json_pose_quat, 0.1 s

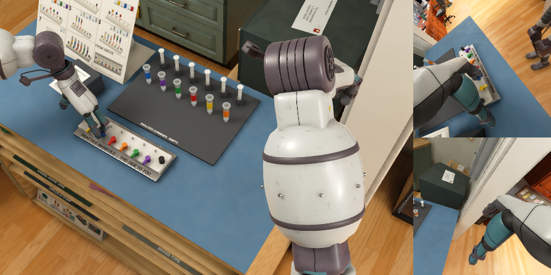R 789 -157 494, 1 0 -100, 100 0 1, 119, tips 21 -14 152, 30 130 154, 6 130 155. L 531 466 80, -6 24 -97, -29 93 24, 119, tips 21 13 152, 34 -129 154, 9 -125 153. Base. Camera 285 -440 1189, 36 44 -82, 76 -65 -2
{"right": {"position": [0.789, -0.157, 0.494], "rotation": [0.002, 0.707, 0.707, 0.002], "gripper": 0.119, "thumb": [0.021, -0.014, 0.152], "index": [0.030, 0.130, 0.154], "middle": [0.006, 0.130, 0.155]}, "left": {"position": [0.531, 0.466, 0.080], "rotation": [0.014, 0.147, -0.981, -0.123], "gripper": 0.119, "thumb": [0.021, 0.013, 0.152], "index": [0.034, -0.129, 0.154], "middle": [0.009, -0.125, 0.153]}, "base": [0.000, 0.000, 0.000]}

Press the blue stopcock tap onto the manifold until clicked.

{"right": {"position": [0.788, -0.158, 0.490], "rotation": [0.002, 0.707, 0.707, 0.000]}, "left": {"position": [0.528, 0.472, 0.053], "rotation": [0.023, 0.146, -0.979, -0.139], "thumb": [0.021, 0.014, 0.153], "index": [0.034, -0.130, 0.154], "middle": [0.009, -0.132, 0.155]}}
